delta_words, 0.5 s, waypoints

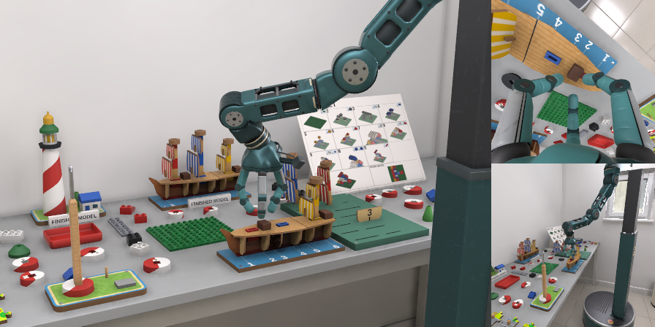R 38 471 1408, 0 100 -1, -86 -1 -51, 37, tips 0 -27 152, 23 13 152, -23 13 152. Base. Camera 1342, 0 25 97, 100 -1 0

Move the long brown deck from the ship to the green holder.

R right 6 down 5 near 10 tipaway 1 cw 2 open 1t500500500i500500500m500500500 B500500500
